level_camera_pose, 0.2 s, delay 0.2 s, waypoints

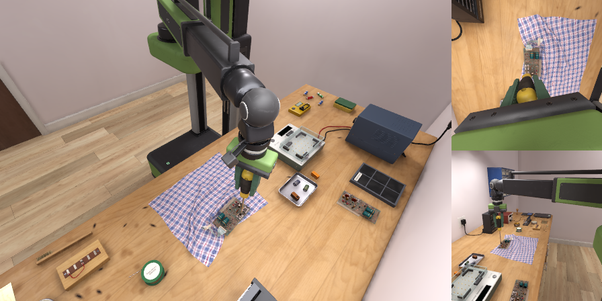R 67 486 352, -1 100 1, -87 -1 49, 32. Camera 646, 2 70 71, 100 -3 0
R517622338499600501413499549032

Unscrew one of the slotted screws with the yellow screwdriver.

R517622337500600500401500485000
